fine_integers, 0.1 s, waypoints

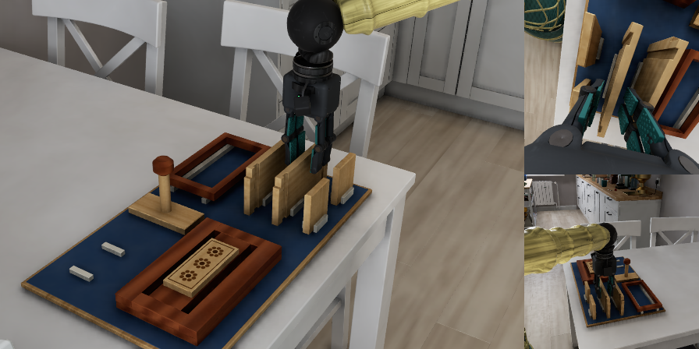R 621 -348 841, 0 0 -100, 100 -6 0, 36. Camera 201 622 1448, 39 -76 -52, -88 -47 2
62050,-34817,84069,22891,21466,-39,3604

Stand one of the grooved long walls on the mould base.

62039,-34844,84095,22908,21502,41,0
